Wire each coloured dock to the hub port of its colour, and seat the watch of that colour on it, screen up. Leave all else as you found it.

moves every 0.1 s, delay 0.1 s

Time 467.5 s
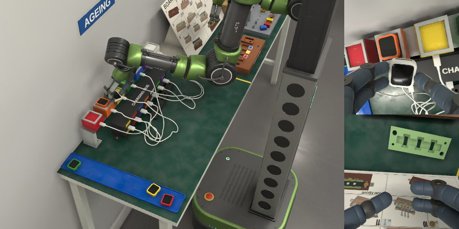C545 R549778679492600502471500404022t500480630i512519631m488519631e626727623 L450773552462592497573532561033t500525645i512476647m488476647e543731536

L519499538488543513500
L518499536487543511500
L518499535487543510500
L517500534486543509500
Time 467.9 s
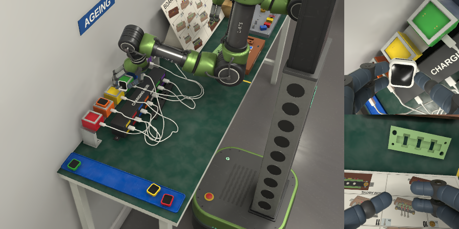C545 R549778679492600502471500404022t500480630i512519631m488519631e626727623 L456773565450587506586548514033t500525645i512476647m488476647e550731536

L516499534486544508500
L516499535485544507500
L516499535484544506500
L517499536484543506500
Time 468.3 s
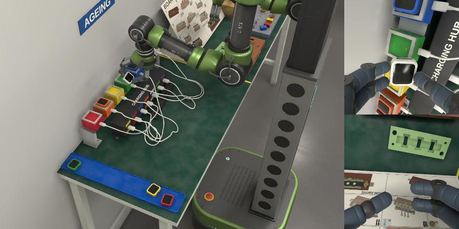C545 R549778679492600502471500404022t500480630i512519631m488519631e626727623 L461773577449584517576554463026t500522644i512479646m488478646e552731536

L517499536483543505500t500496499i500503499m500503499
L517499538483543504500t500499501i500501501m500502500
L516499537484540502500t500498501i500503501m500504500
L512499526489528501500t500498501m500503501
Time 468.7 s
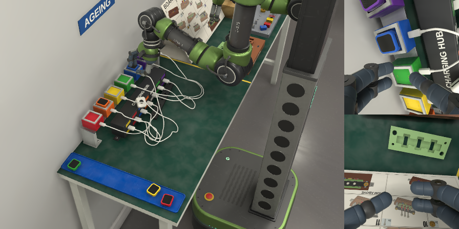C545 R549778679492600502471500404022t500480630i512519631m488519631e626727623 L466773589455586525544545423021t500519645i512481646m488481646e550731537

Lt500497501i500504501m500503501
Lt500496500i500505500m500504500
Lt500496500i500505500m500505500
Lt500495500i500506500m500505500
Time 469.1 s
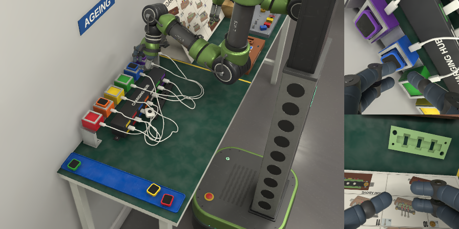C545 R549778679492600502471500404022t500480630i512519631m488519631e626727623 L468773593458587526534541415013t500515645i512486647m488485646e550731538

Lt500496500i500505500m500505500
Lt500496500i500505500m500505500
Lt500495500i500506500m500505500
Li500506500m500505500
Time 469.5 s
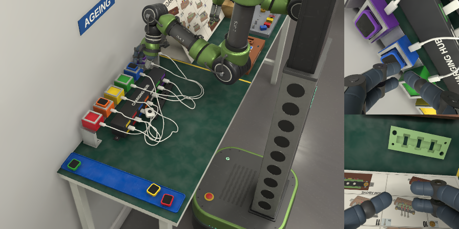C545 R549778679492600502471500404022t500480630i512519631m488519631e626727623 L468773593458587526534541415000t500509645i512493647m488491647e550731538

L504500492499502500500t500510500i500490500m500491500
L508501478497505499500t500520500i500479500m500481500
L513502463495508497500t500526500i500475500m500474500
L515502453492510495500t500518500i500480500
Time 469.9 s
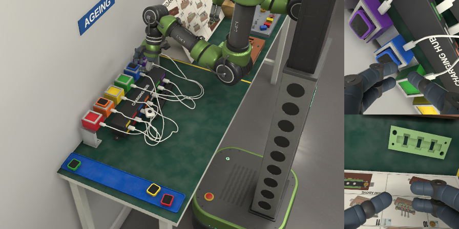C545 R549778679492600502471500404022t500480630i512519631m488519631e626727623 L470773585462589525529538412038t500529646i512475647m488474647e553731535

L517504449489512494500t500510500
L518506449486513493500
L518510451484513492500
L518515453483511490500
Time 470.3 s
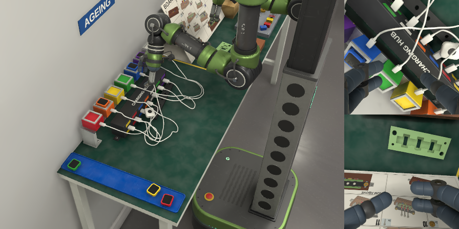C545 R549777679492600502471500404022t500480630i512519631m488519631e626727623 L475775570471594518520524405051t500535646i512467647m488466647e560731531

L516519457484508490500
L514520464487505490500
L511517474490503492500
L507511485
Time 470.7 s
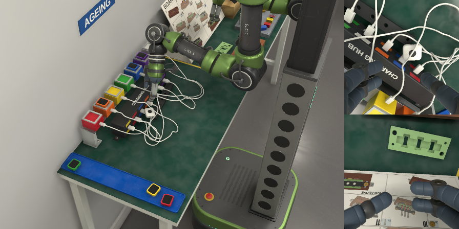C545 R549778679492600502471500404022t500480630i512519631m488519631e626727623 L480782557483598504514507401052t500535646i512466647m488466647e562730530

hold
hold
hold
hold
L498501491505491500500
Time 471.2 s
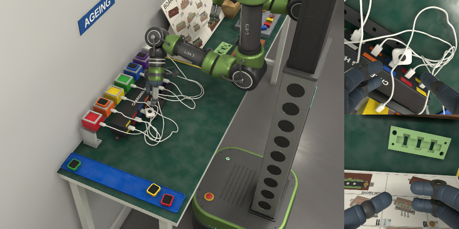C545 R549778679492600502471500404022t500480630i512519631m488519631e626727623 L481783556484599502513504401052t500535646i512466647m488466647e562730530

L496502481509483501500
L495505476511479503500
L496507477510481504500
L496513481507483504500
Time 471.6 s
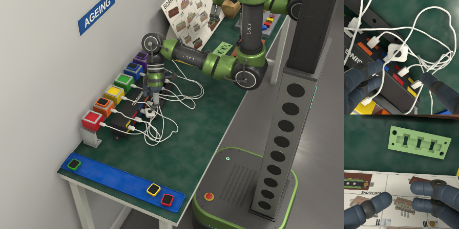C545 R549778679492600502471500404022t500480630i512519631m488519631e626727623 L479785550481598509532515406052t500535646i512466647m488466647e565730531

L497518484505486502500
L498525489503489501500
L499529494
L499528499500497500500
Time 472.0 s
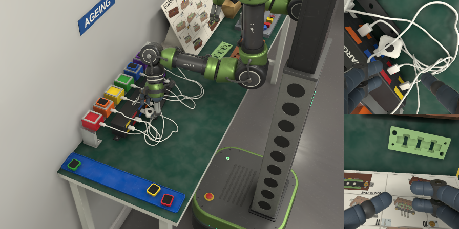C545 R549778679492600502471500404022t500480630i512519631m488519631e626727623 L478793545478597511545520413052t500535646i512466647m488466647e566730532

L500525503
L500518509498504500500
L501513514497509500500
L502507517497512500500
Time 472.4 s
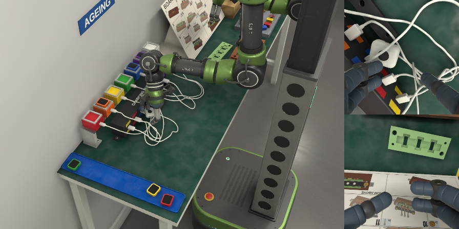C545 R549778679492600502471500404022t500480630i512519631m488519631e626727623 L478799548479597510542518411052t500535646i512466647m488466647e564730532

L503504518497513500500
L503501518498512501500
L503500517498511501500
L503500511499508501500
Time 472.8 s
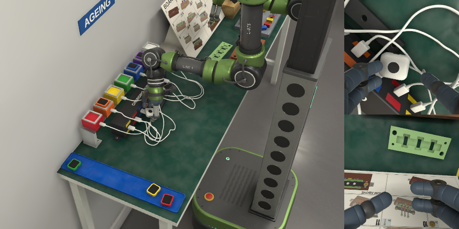C545 R549778679492600502471500404022t500480630i512519631m488519631e626727623 L479800554479597510527515405052t500535646i512466647m488466647e563730531

hold
hold
hold
L500503501
L499506502
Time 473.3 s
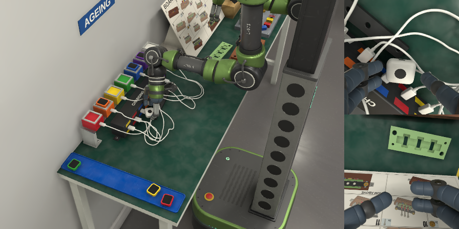C545 R549778679492600502471500404022t500480630i512519631m488519631e626727623 L479800555479597510525515404052t500535646i512467647m488466647e563730531

L499508502
L499508501
hold
hold
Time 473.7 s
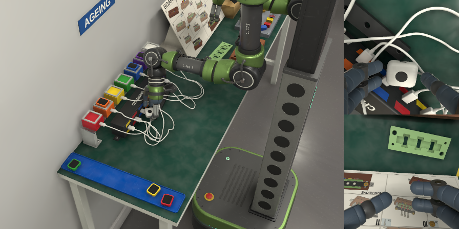C545 R549777679492600502471500404022t500480630i512519631m488519631e626727623 L478803556479597510525516404052t500535646i512467647m488466647e562730531

L501502500499500499500i500499499
Lt500496500i500505500m500504500
Lt500495500m500505500
Lt500495500i500505500m500505500
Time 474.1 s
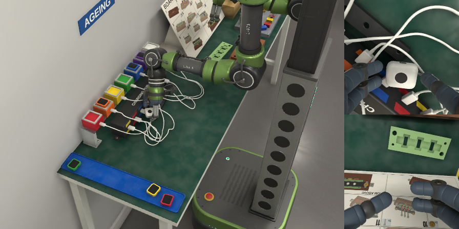C545 R549778679492600502471500404022t500480630i512519631m488519631e626727623 L478803556479597510525516404049t500533646i512468647m488467647e562731531

Lt500495500i500505500m500505500
Lt500495500i500506500m500505500
Lt500495500m500505500
Lt500500499i500500499m500505500
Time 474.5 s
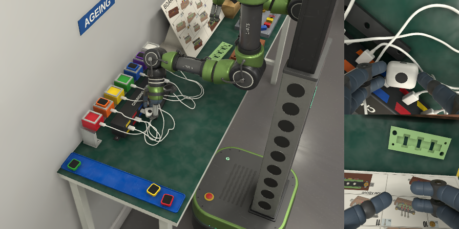C545 R549778679492600502471500404022t500480630i512519631m488519631e626727623 L478803556480597510525515404040t500529646i512472647m488472647e562731531

Lt500497499i500503499m500501500
Lt500493498i500506498m500504499
Lt500492498
hold
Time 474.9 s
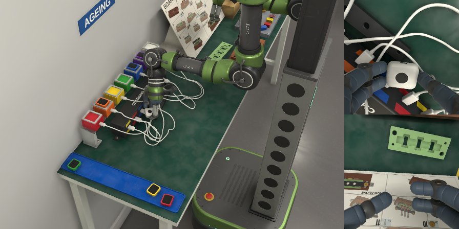C545 R549778679492600502471500404022t500480630i512519631m488519631e626727623 L478803556480597510525515404039t500528645i512473646m488472646e562731531

hold
L500501501t500493499
hold
hold
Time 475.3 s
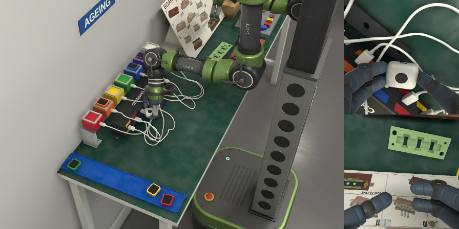C545 R549777679492600502471500404022t500480630i512519631m488519631e626727623 L478803556480597510525515404039t500528645i512473646m488472646e562731531

hold
L501496499t500492498i500506499m500504499
L501492498
L502487494i500507499m500505499
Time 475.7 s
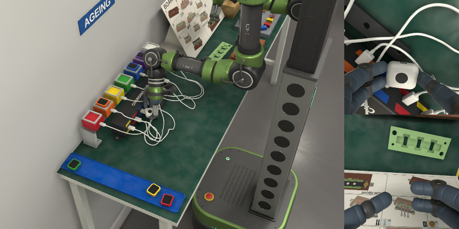C545 R549778679492600502471500404022t500480630i512519631m488519631e626727623 L478803556480597510525515404039t500528645i512473646m488472646e562731531

L502484491500500501500
L503480488501500502500
L504477486
L505472488501500502500
